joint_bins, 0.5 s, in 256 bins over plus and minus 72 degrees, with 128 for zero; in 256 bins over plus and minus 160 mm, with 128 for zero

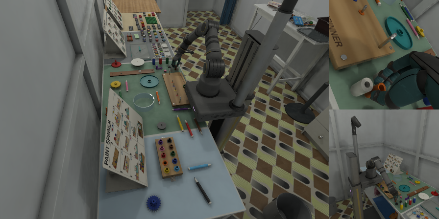R joints 101 55 15 82 23 63 -129, 151 -418 36, 0 -1 -100, 91 42 0, 9, tips 13 29 104, 20 50 105, 6 50 105. Torso joints 573. Base. Camera 525 754 858, -17 -65 -74, -98 20 5

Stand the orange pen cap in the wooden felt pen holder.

128 119 129 133 128 132 130 0 128 130 127 128 127 128 128 127 128 128 128 128 128
